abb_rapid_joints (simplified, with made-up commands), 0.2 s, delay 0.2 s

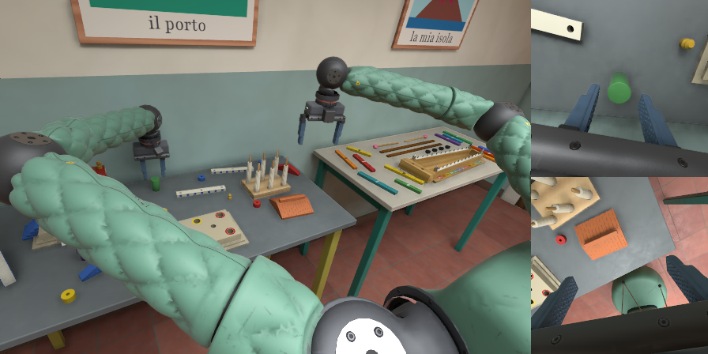R joints 102 26 -85 99 -78 98 -105, 739 23 267, 0 0 -100, 0 -100 0, 110. L joints 109 55 -121 77 104 -77 28, 887 553 68, 1 0 -100, -17 98 0, 49. Torso joints 469. Camera -58 411 651, 82 -23 -53, -21 -97 9
T_ROB_R: MoveAbsJ [102.1,25.8,-84.9,99.0,-78.0,98.3,-105.5], v10, fine, tool0;
T_ROB_R: g_MoveTo 110.0;
T_ROB_L: MoveAbsJ [108.7,54.6,-121.0,76.7,103.9,-76.8,27.8], v10, fine, tool0;
T_ROB_L: g_MoveTo 48.5;
Set_torso [468.6];

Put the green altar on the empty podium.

T_ROB_L: MoveAbsJ [107.0,54.5,-120.7,76.5,103.3,-75.5,27.9], v40, fine, tool0;
